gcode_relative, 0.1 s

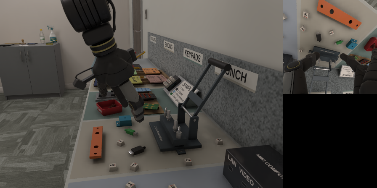R 663 -110 119, 32 22 -92, -38 92 9, 64, tips 0 -44 176, 30 124 157, 0 43 178, -30 119 162. Camera 630 -661 351, 11 94 -33, 99 -12 -1

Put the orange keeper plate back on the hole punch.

G91 G1 X-16.2 Y0.9 Z0.3 A-1.5 B2.5 C-2.8 S86.2
M100 (thumb) 0.0 -3.8 0.0
M100 (middle) 0.0 3.1 0.0
